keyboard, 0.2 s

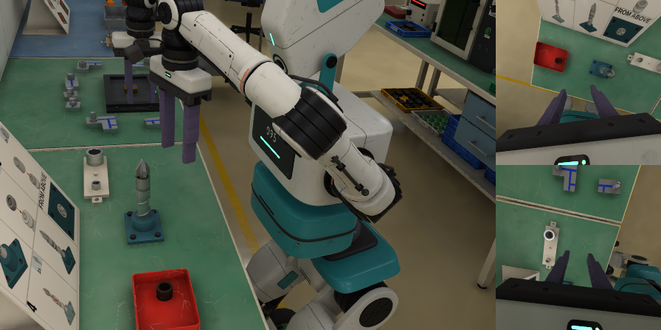R -224 547 1218, 0 100 0, 95 0 31, 44. L -89 482 856, 0 100 -1, -65 1 76, 60. Base. Camera 747, 5 51 86, 100 -9 0

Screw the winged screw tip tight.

esc
